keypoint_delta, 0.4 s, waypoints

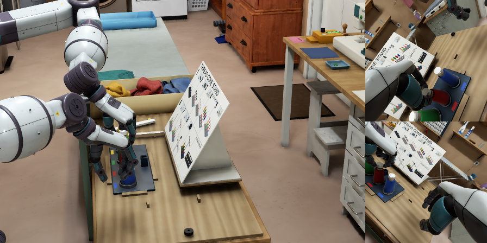R -212 790 1402, 0 100 0, 93 0 37, 33, tips 21 31 153, 33 84 154, 9 85 154. L -210 825 1691, 7 97 25, -96 0 28, 8, tips 21 -38 153, 24 -79 155, 9 -55 79. Base. Camera 971, -1 41 91, 100 2 0

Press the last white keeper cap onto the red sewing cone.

R501500500504501502495501498t500500500i500500500m500500500 L501506501508501497492501501t502486496i502514496m500500499 B500500500
